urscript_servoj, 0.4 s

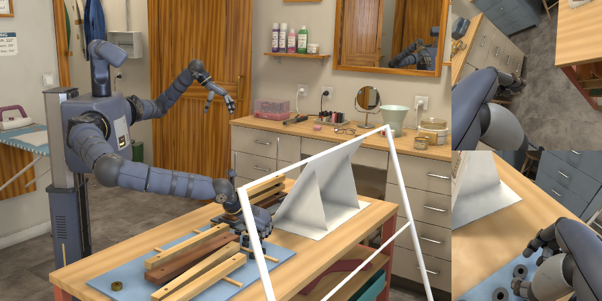R joints 80 57 -93 72 105 -36 14, 665 -327 44, 0 44 -90, 100 1 0, 19, tips 15 23 124, 15 71 125, 7 44 74, -10 40 66, -21 39 59. L joints 15 78 26 116 81 -98 20, 418 446 278, 0 0 -100, -100 0 0, 96, tips 15 12 123, 21 -106 124, 4 -106 125, -13 -107 122, -28 -104 102. Torso joints 676. Base. Camera 760 -1720 687, -14 96 -26, 99 14 0
servoj([1.3947, 0.9903, -1.6203, 1.2627, 1.8391, -0.6210, 0.2467]) # right
rq_move(205) # right
set_thumb([0.015, 0.023, 0.124]) # right
set_index([0.015, 0.071, 0.125]) # right
set_middle([0.007, 0.044, 0.074]) # right
set_ring([-0.010, 0.040, 0.066]) # right
set_little([-0.021, 0.039, 0.059]) # right
servoj([0.2674, 1.3576, 0.4555, 2.0253, 1.4220, -1.7186, 0.3571]) # left
rq_move(0) # left
set_thumb([0.015, 0.012, 0.123]) # left
set_index([0.021, -0.106, 0.124]) # left
set_middle([0.004, -0.106, 0.125]) # left
set_ring([-0.013, -0.107, 0.122]) # left
set_little([-0.028, -0.104, 0.102]) # left
set_torso([0.676])
set_base([0.000, 0.000, 0.0000])

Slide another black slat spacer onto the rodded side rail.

servoj([1.3497, 0.9781, -1.6092, 1.2400, 1.8493, -0.5927, 0.2158]) # right
rq_move(218) # right
set_thumb([0.015, 0.027, 0.124]) # right
set_index([0.015, 0.066, 0.125]) # right
set_middle([0.007, 0.044, 0.073]) # right
set_little([-0.021, 0.039, 0.060]) # right
servoj([0.2670, 1.3563, 0.4574, 2.0259, 1.4216, -1.7202, 0.3567]) # left
set_base([0.000, 0.000, 0.0002])
